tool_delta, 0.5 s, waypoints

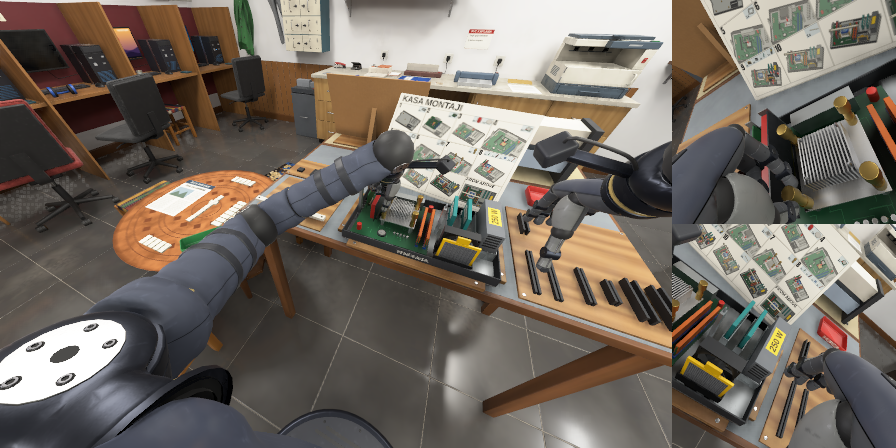R 332 266 255, 0 100 0, 44 0 90, 96, tips 15 -12 123, 21 106 124, 4 106 125, -13 107 122, -28 104 102. L 134 371 480, 0 100 0, -17 0 -98, 1, tips 12 -35 125, 21 -59 126, 7 -45 69, -10 -40 63, -22 -40 56. Base. Camera 1262, 0 68 73, 100 0 0

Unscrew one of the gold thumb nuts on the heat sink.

R500500500t500500500 L500500501500500500507t500505499i498494500m500500499r500500500l500500499 B500500500
